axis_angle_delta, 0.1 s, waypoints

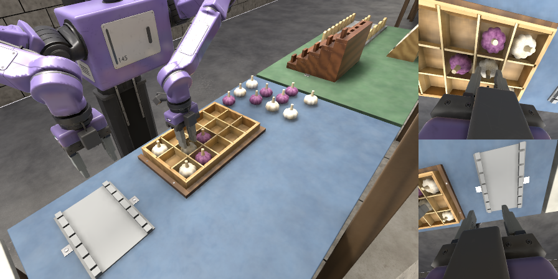R 452 -340 172, 0 0 -100, 1 -100 0, 60. L 449 -72 60, 8 0 -100, 1 -100 0, 32. Base. Camera 933 -426 582, -55 51 -66, 71 70 -5

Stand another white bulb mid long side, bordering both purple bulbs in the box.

right position: 0.0 0.0 0.0; rotation: 0.29 0.93 0.21 0.3
left position: 0.1 0.2 1.1; rotation: 0.77 0.62 -0.16 0.1
base: 0.0 0.0 0.0
